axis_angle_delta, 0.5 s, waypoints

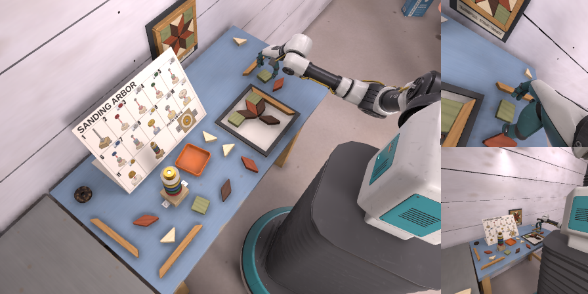R 473 -467 63, 0 0 -100, 89 -45 0, 61, tips 15 9 124, 24 85 125, 7 85 125, -10 40 66, -22 39 60. Base. Camera 270 436 1051, 19 -44 -88, -90 -44 3

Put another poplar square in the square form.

position: 0.7 -1.0 -1.4; rotation: 0.03 -0.04 1.00 6.8; gripper: 6.1; thumb: 0.0 0.0 0.0; index: 0.0 -0.1 0.0; middle: 0.0 0.0 0.0; ring: 0.0 -0.1 -0.1; little: 0.0 0.0 0.0
base: 0.0 0.0 0.0
